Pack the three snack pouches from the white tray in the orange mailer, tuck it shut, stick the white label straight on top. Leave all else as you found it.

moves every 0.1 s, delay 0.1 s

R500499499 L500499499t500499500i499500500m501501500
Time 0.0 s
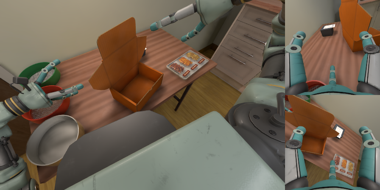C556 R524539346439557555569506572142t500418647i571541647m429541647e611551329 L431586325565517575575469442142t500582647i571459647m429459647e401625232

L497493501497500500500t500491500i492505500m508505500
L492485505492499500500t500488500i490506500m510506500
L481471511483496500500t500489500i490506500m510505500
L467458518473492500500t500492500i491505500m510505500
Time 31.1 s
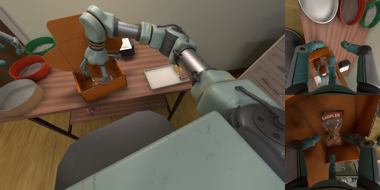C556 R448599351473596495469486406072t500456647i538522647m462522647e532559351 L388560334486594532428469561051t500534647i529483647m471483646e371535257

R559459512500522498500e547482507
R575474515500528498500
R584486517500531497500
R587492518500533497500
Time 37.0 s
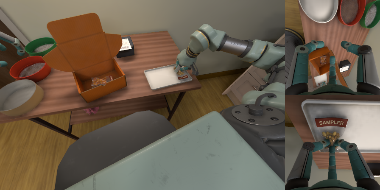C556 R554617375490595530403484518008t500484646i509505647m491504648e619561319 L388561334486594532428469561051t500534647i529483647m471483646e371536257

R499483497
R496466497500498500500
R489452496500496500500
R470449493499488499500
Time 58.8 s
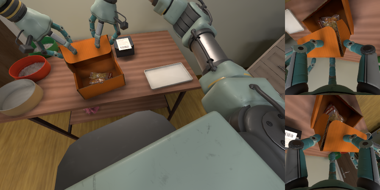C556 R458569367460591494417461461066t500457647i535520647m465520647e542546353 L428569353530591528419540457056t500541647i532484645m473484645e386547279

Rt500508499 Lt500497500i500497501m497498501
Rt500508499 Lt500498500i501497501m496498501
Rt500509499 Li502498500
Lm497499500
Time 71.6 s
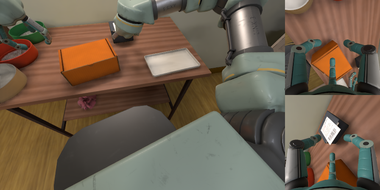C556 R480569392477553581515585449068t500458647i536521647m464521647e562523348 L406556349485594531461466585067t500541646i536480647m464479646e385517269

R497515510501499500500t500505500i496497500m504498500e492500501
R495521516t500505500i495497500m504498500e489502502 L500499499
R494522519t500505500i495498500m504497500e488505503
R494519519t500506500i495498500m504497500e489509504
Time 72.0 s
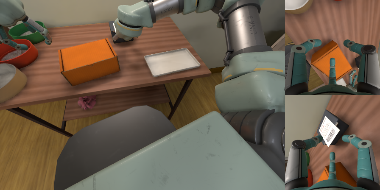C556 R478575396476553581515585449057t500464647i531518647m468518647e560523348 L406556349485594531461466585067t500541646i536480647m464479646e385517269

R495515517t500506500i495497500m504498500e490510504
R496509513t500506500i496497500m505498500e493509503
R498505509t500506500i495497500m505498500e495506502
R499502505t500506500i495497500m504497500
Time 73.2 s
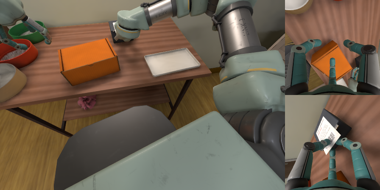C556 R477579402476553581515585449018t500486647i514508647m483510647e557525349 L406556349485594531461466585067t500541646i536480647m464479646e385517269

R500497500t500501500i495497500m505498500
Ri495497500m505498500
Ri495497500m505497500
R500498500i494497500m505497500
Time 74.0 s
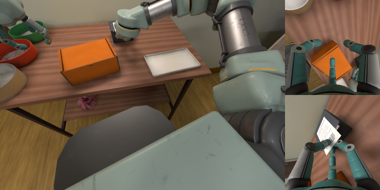C556 R476578403476553581515585449003t500486647i506503648m493504648e557525349 L406556349485594531461466585067t500541646i536480647m464479646e385517269

Rt500506497i492496495m506497495
Rt500507497i491495495m507497495
Ri491495495
R500498498 Lt500497500i496502500m503502500
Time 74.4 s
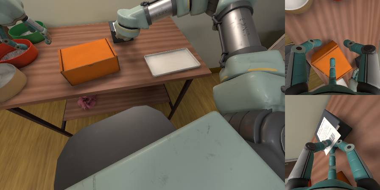C556 R476578403476553581515585449001t500488646i506503647m493503646e557525349 L406556349485594531461466585067t500541646i536480647m464479646e385517269

R501492496 Lt500489500i489506500m510506500
R502484493 Lt500489500m510506500
R503475488 Lt500489500i489506500m510506500
R505467482t500506497i490496494m507497496 Lt500498500i498501500m502501500
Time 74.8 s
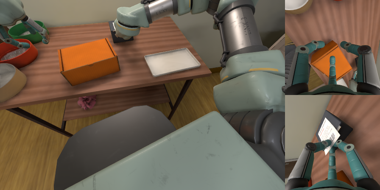C556 R477575401476553581515585449000t500489646i505502647m493503646e558523348 L406556349486594531461466586044t500530646i526485647m474485646e385517268

R507455475500498500500t500506497i489495494m509496495 Lt500493498i490506496m510506497
R507447467500497500500t500507496i488495493m510496494 Lt500498500i497502500m503501500
R498446455500495500500t500508496i488494492m511495493e507463483 Lt500497501i497501501m503502501
R485453445500494500500i487493492m512494493e492462484 Lt500498501m501500501
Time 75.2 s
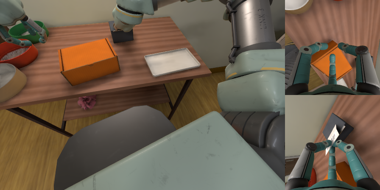C556 R478560392474553581516585450000t500490646i505502647m493502646e562513344 L406556349485594531461466585033t500526646i521488646m479488646e385517269

R468468439500494500500t500509496i486493491m513494493e470466487 Lt500494498i492505497m509505497
R454482437500494500500t500510495i485493490m513494492e452473490 Lt500483493i479512489m521512489
R446493437500495500500e439479490 Lt500498500i496502499m503502499
R442497437500495500500t500509495e433483488 Lt500505503i508495504m492496504
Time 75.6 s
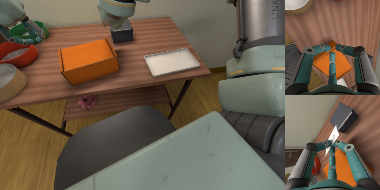C556 R466553374468553579520585451000t500490646i505502646m494502646e551503340 L406557349485594531461466585005t500514643i508496641m492495641e385517269

R443499438500495500500e432486485 Lt500509504m488493506
R447501441500495500500e435490484
R460510452500496500500e447497488
R475520464 L502499500
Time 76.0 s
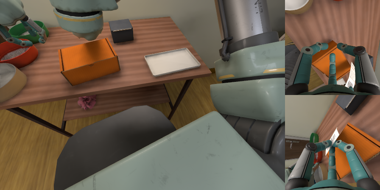C556 R449553355465552577522585453000t500490646i505502646m494502646e531499335 L406556349486594531461466585029t500523647i519489647m480489646e385517269

R490527476 L509500506
R500529483499499500500 L520501514
R505527486 L538503527500499500500
R506525488e488506500 L554507538
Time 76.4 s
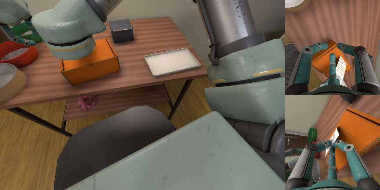C556 R447562349464553577523585452000t500490646i505502646m494502646e523501335 L411557353486594531461466585030t500523647i520488647m480489647e389517273

R506522489e487501496 L565514542500499500500
R505519491e488500495 L568520539
R504512493 L559522529
L545519519
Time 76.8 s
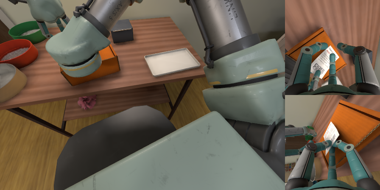C556 R448569346463553576523585452000t500490646i505502646m494502646e519501333 L430562365485594530460466585030t500523647i520488647m480489647e404519287

L527513510
hold
R500499499
hold
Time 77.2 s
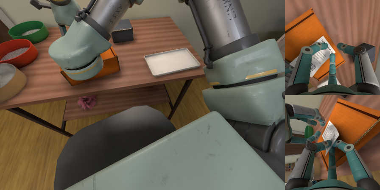C556 R448569345463553576523585452000t500490646i505502646m494502646e519501333 L437566368485594531460466585030t500523647i520488647m480489647e409521291

hold
hold
R501499499500502500500 L500504499
R500499498500503500500 L500510498
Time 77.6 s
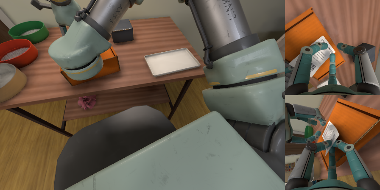C556 R448569345464553576523585452000t500490646i505502646m494502646e519501333 L437566368485594531460466585030t500523647i520488647m480489647e409521291

R500499498 L500513498
L500513499
L500511499
L501510499
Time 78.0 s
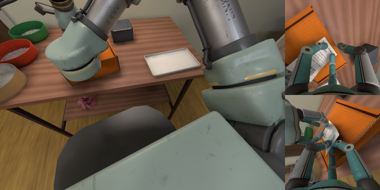C556 R448569345465553577522585451000t500490646i505502646m494502646e518501333 L437570368485594531460466585030t500523647i520488647m480489647e408524291

L501507499
L500506499
hold
hold
Rt500496500 Li501497501
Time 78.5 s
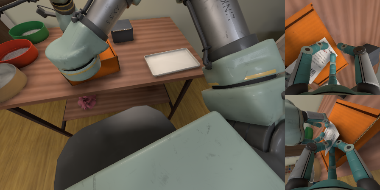C556 R448569346465553577522585451000t500490646i505502646m494502646e518501333 L437571368485594531460466585028t500523647i520490646m480490646e407525291

Lm499497501
Rt500496500
Rt500495499i485495491 Li501496502
Rt500495499 Lm499496502
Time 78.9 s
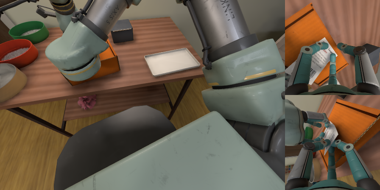C556 R448569346465553577522585451002t500484646i504498646m494499645e518501333 L437571368486594531460466585029t500523647i520490646m480490646e407525291

Rt500495500
Rt500495501 Li501495502
Rt500497501 L500505500m499496502
hold
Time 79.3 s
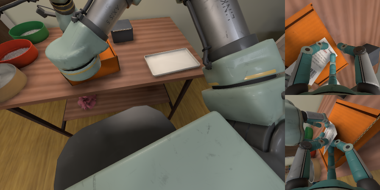C556 R448569346465553577522585451006t500478646i504497645m493498645e518501333 L437571368486594531460466585029t500523647i519490646m480490646e407525291

Li502495502m499495502
hold
Li502494502
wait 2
R501499497 Lm498495502
R502499495 Li502494502
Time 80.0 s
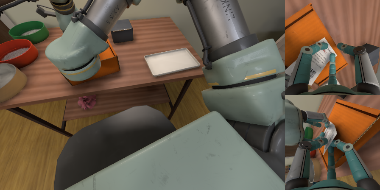C556 R448569345465553577522585451007t500477646i504497645m493498645e518501333 L437571368486594531460465585029t500523647i520489646m481489646e407525291

R504499492
R506498488 Li502494502
R508498484
R509497481 Lm497496502
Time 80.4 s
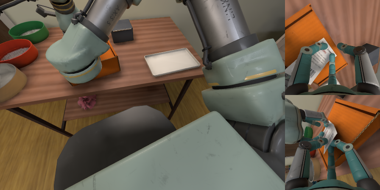C556 R449570343465553577522585451007t500477646i505498646m494499645e517501332 L437571368486594531460466585030t500523647i519486646m481486647e407524291

R509496481
R507496485 Li503498502m497498502
R505497490 Lm496498502
Li504498502
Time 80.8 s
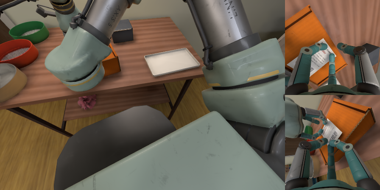C556 R451569338465553577522585452007t500477646i504497645m493498645e516498331 L437571368486594531460466585030t500523647i519487646m481487647e407525292

Li504498502m496498502
hold
Li504499502m496498502
Li505499502
Lm495499502
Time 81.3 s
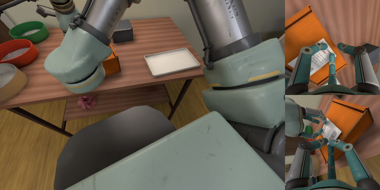C556 R452568337465553577522585452007t500477646i504497645m493498645e516498330 L437571368486594531460466585030t500523647i519487646m481488647e407525292

hold
R500500501 Li505499503
hold
hold
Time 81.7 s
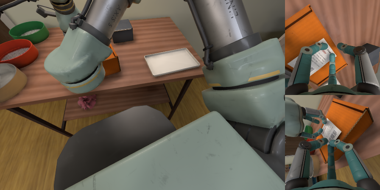C556 R452569338465553577522585452007t500477646i504497645m493498645e516498330 L437571368486594531460466585029t500523647i519489646m481489646e407525292

Li506498503m495497502
hold
hold
hold
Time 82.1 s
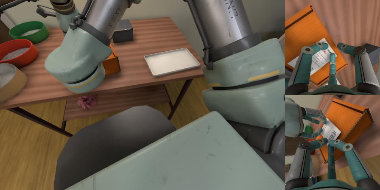C556 R452569338465553577522585452007t500477646i504497645m493498645e516498330 L437571368486594531460466585029t500523647i519489647m480489646e407525292

R503500494499500500500t500504500i499505501m503504502 Li507497502
R506503488498500499500i500505501m502504502 Lm494496502
R508515483495499498500t500505500i500504501
R508528482492499496500t500505500 L499505499i507497503
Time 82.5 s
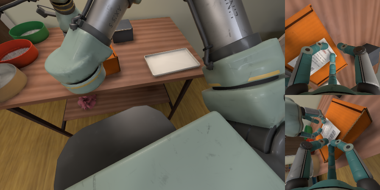C556 R453569336466554577522584450006t500481646i506501647m493502647e515499330 L437571368486594531460466585029t500523647i519489646m481489646e407525292

R505537487491498496500t500505500 L498503494
R502538495492499496500t500505500 L498502488
R499531502494499497500t500505500 L500502481i508496503
R497521506t500504500 L504502474i507495503m496494502
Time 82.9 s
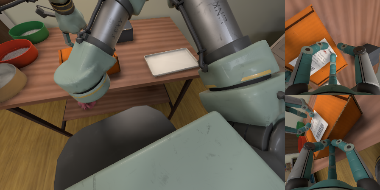C556 R454580332467562571526578444002t500487646i507501648m493502647e512506334 L437571366485594531460465585030t500523647i520491647m478491647e405524290

R498510505t500505500 L509502468i506494502m498493502
Rt500505500i497500499m503499499 L514502464i505493502
R500500501t500505500 L517503462i503493502m500494502
Rt500502499i495498498m504498498 L518503461
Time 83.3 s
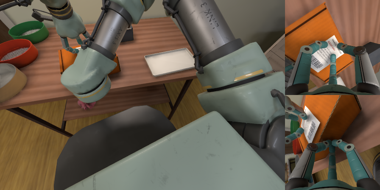C556 R454585333468564570527577442000t500491647i507503648m493504648e513509335 L439571357485594532460465585033t500523647i524490647m477489647e401523286

Rt500504498i492496496m508496496 L517504464i501493501m500494501
L514502469i500493501m500494501
Rt500504498 L510498480i500494501m500495501
L505493494i500494501m500495501
